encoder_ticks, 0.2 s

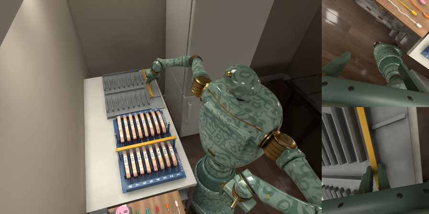R joints 107 133 -116 78 -101 53 -138, 74 -786 40, 33 -30 -89, -85 32 -42, 12. L joints 112 68 -90 131 146 -120 105, 343 275 245, 0 0 -100, 0 -100 0, 110. Torso joints 370. Base. Camera 747 346 1131, -40 -56 -72, -81 58 0
3261,3564,733,2931,895,2652,474,12,3322,2820,1020,3539,3704,683,3243,110,370,0,0,2048

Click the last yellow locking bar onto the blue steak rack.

3304,3614,740,2941,924,2623,424,8,3323,2820,1020,3539,3705,683,3243,110,369,0,0,2048
